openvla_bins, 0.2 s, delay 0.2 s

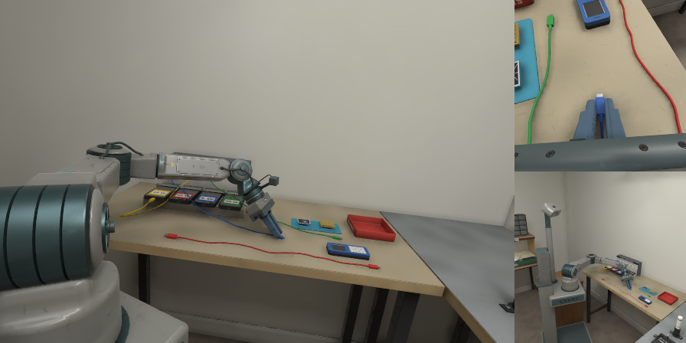R 62 189 834, 54 84 1, -31 21 -93, 11. Base. Camera 401, 9 -96 -25

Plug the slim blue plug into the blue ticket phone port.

125 116 126 130 111 124 0 128 128 128
